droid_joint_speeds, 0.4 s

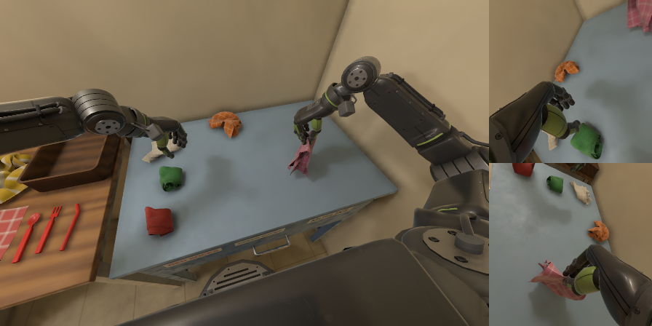R joints 51 66 -36 107 89 -88 -18, 428 -318 983, -14 -17 -98, 60 77 -22, 0, tips 15 35 125, 22 49 125, 4 49 126, -13 47 122, -28 48 110. L joints 109 42 -111 110 80 -45 34, 492 91 988, -1 0 -100, -77 64 1, 33, tips 15 -23 124, 21 -71 125, 4 -71 125, -12 -71 121, -28 -74 109. Torso joints 413. Base. Head -15 52. Camera 95 -21 1374, 59 -16 -79, -26 -97 0

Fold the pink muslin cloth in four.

[-0.02, 0.14, -0.02, -0.35, -0.08, 0.19, 0.08, 1.00, 0.000, 0.000, 0.000, 0.000, 0.000, 0.000, 0.000, 0.000, 0.000, 0.000, 0.000, 0.000, 0.000, 0.000, 0.000, 0.00, 0.00, 0.00, 0.00, 0.00, 0.00, 0.00, 0.65, 0.000, 0.000, 0.000, 0.000, 0.000, 0.000, 0.000, 0.000, 0.000, 0.000, 0.000, 0.000, 0.000, 0.000, 0.000, 0.001, 0.000, 0.000, 0.000, 0.00, 0.00]
